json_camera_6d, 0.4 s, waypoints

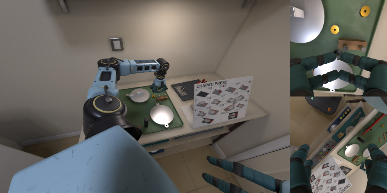R 197 194 203, -19 40 90, -82 -57 8, 112, tips 19 -66 131, 19 66 131, -19 66 131, -19 -66 131. L 101 -35 738, 0 70 72, 96 -21 21, 6, tips 19 11 109, 19 -12 110, -19 -7 108, -19 6 108. Base. Head 60 46. Camera 1438, 0 -70 -72
{"right": {"position": [0.197, 0.194, 0.203], "rotation": [-0.541, 0.721, -0.434, -0.819, -0.568, 0.079], "gripper": 0.112, "thumb": [0.019, -0.066, 0.131], "index": [0.019, 0.066, 0.131], "middle": [-0.019, 0.066, 0.131], "ring": [-0.019, -0.066, 0.131]}, "left": {"position": [0.101, -0.035, 0.738], "rotation": [-0.295, -0.685, 0.667, 0.956, -0.208, 0.209], "gripper": 0.006, "thumb": [0.019, 0.011, 0.109], "index": [0.019, -0.012, 0.110], "middle": [-0.019, -0.007, 0.108], "ring": [-0.019, 0.006, 0.108]}, "base": [0.000, 0.000, 0.000], "head": [1.047, 0.798]}

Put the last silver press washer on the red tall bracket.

{"right": {"position": [0.198, 0.195, 0.203], "rotation": [-0.541, 0.721, -0.433, -0.820, -0.568, 0.078], "gripper": 0.112, "thumb": [0.019, -0.066, 0.131], "index": [0.019, 0.066, 0.131], "middle": [-0.019, 0.066, 0.131], "ring": [-0.019, -0.066, 0.131]}, "left": {"position": [0.101, -0.034, 0.737], "rotation": [-0.295, -0.685, 0.666, 0.956, -0.207, 0.210], "gripper": 0.000, "thumb": [0.019, 0.007, 0.107], "index": [0.019, -0.006, 0.106], "middle": [-0.019, -0.005, 0.106], "ring": [-0.019, 0.005, 0.106]}, "base": [0.092, -0.022, -0.004], "head": [1.047, 0.798]}
